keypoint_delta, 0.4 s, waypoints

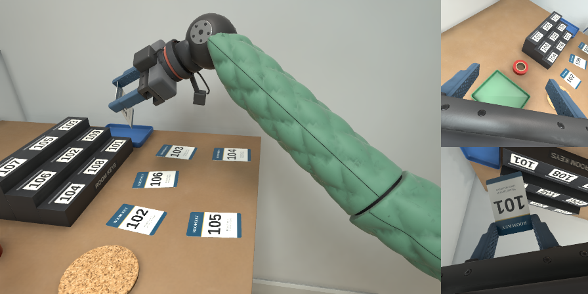R -197 181 524, -87 47 13, 10 43 -90, 53. L -333 127 130, -30 62 72, 93 4 36, 110. Camera 338, 0 50 87, 100 1 0

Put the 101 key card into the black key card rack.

R461525511508509505475450500 L500500500500500500500500500
